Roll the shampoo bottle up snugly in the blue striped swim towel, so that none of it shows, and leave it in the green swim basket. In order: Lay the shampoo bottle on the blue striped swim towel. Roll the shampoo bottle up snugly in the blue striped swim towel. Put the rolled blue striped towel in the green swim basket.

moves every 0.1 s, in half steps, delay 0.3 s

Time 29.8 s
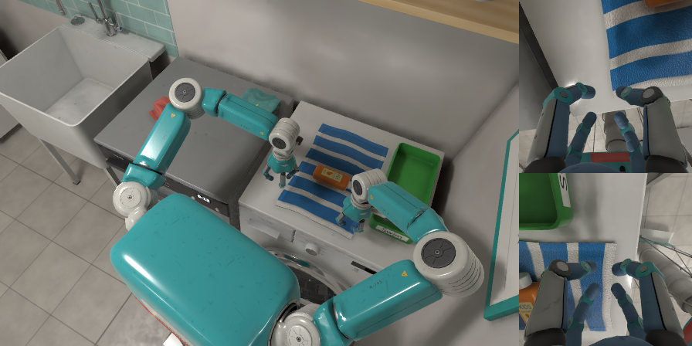C556 R574737362500600500404500472037t500473623i523500622m500524622r477500622e589650300 L522733396500600500599500517040t500527623i526500623m500474623r474500623e456672424

L505508483
hold
R498498498
hold
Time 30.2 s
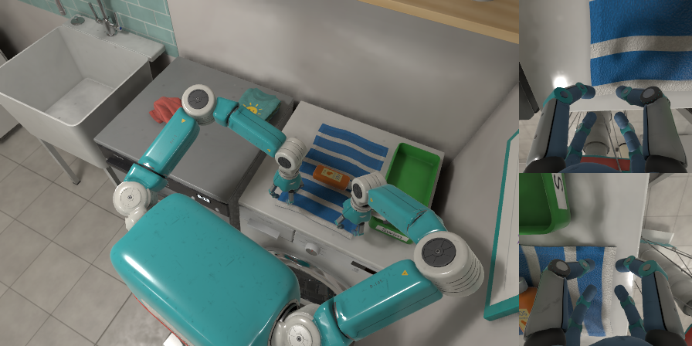C556 R574739361500600499404500472040t500473623i526500623m500526623r474500623e589651300 L525739388500600500596500528040t500527623i526500623m500474623r474500623e462673421

R500504498 L498504500
R500524498 L500524500
R500542498 L500540500
R500540498e513524514 L500540498
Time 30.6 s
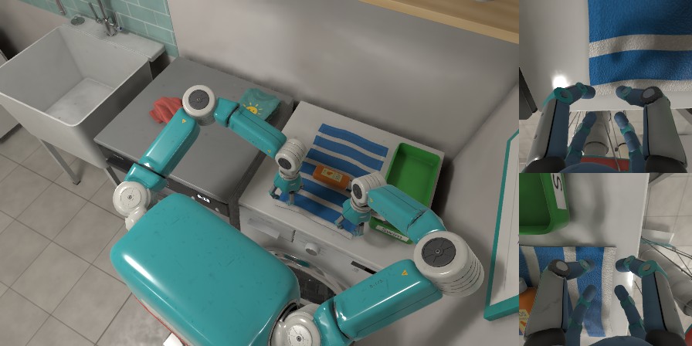C556 R574740361500600500404500472040t500473623i526500623m500527623r474500623e589651300 L525740388500600500596500528040t500527623i526500623m500474623r474500623e462674421

R500532498e518528507 L500532498
R500528498502500500500 L500528498
R500524498 L500524498
R498512500
